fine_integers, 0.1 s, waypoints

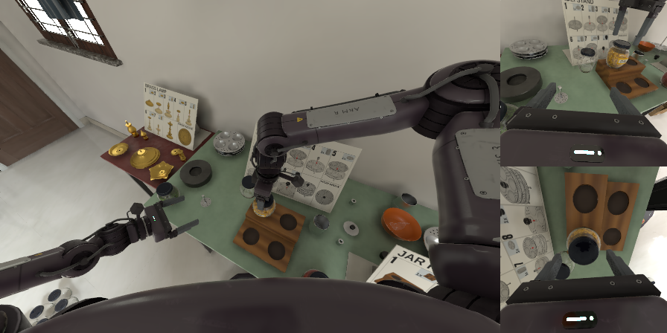R 411 -68 964, 0 -1 -100, -92 40 0, 86. L 385 206 925, 53 -76 -38, -82 -58 3, 105. Base. Head -3 51. Camera 131 -2 1485, 62 -3 -78, -5 -100 0
41103,-6825,96448,17249,-26209,84,8618,38532,20618,92513,20006,-10086,13227,10500,0,0,0,-491,8988

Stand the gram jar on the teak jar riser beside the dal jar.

40982,-6797,99306,17263,-26183,96,8701,41663,24229,92423,22755,-10149,10516,8600,-12,12,-7,-528,8980
